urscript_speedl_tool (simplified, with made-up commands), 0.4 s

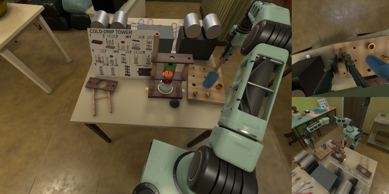R 474 557 607, 1 100 1, -6 1 -100, 22. Base. Camera 696, 0 86 51, 100 0 0

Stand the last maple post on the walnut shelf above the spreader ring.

speedl(in_tool([0.000, 0.000, -0.017, 0.00, 0.00, 0.00]), a=5)
rq_move(255)
set_base([0.000, 0.000, 0.000])
